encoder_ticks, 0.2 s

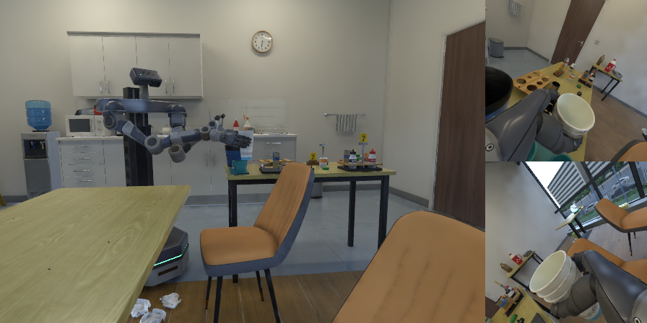R joints -31 66 -33 38 -16 -29 127, 678 299 945, 37 89 -26, 93 -38 0, 77, tips 15 2 125, 21 93 126, 4 93 125, -13 91 122, -28 90 109. L joints -28 49 74 121 -23 -64 39, 488 459 931, 87 4 -50, 5 -100 0, 64, tips 15 -9 125, 21 -87 125, 4 -88 126, -13 -84 122, -28 -85 109. Torso joints 439. Base. Camera 1817 -793 1022, -73 68 -13, 68 73 -1
1694,2799,1677,2480,1868,1716,3492,77,15,2,125,21,93,126,4,93,125,-13,91,122,-28,90,109,1728,2603,2885,3427,1786,1320,2492,64,15,-9,125,21,-87,125,4,-88,126,-13,-84,122,-28,-85,109,439,0,0,2048

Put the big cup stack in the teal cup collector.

1695,2799,1677,2481,1869,1716,3492,62,15,9,125,21,88,126,4,92,125,-12,89,122,-28,90,108,1727,2603,2885,3428,1786,1320,2492,49,16,-17,125,21,-82,126,4,-87,125,-13,-83,122,-28,-85,109,439,-1,0,2055
